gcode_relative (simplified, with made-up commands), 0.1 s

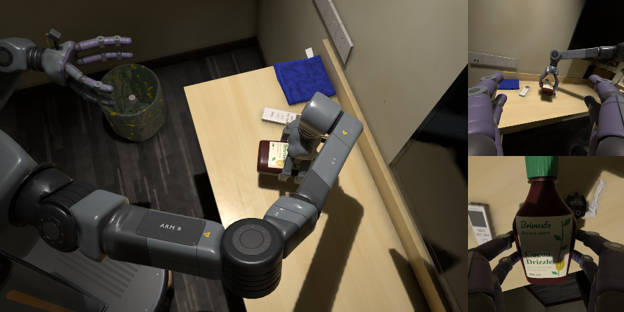R 540 -510 94, -6 13 -99, -92 -39 0, 98, tips 22 -59 176, 22 57 176, -22 56 176, -22 -58 176. L 432 -55 339, 37 -92 -7, -90 -38 23, 151, tips 22 88 176, 22 -88 176, -22 -88 176, -22 88 176. Camera -8 -625 1281, 37 20 -91, 49 -87 0

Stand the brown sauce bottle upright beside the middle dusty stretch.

T1 G91 G1 X-1.4 Y-3.7 Z0.3 A-1.1 B-1.1 C1.0 S83.0
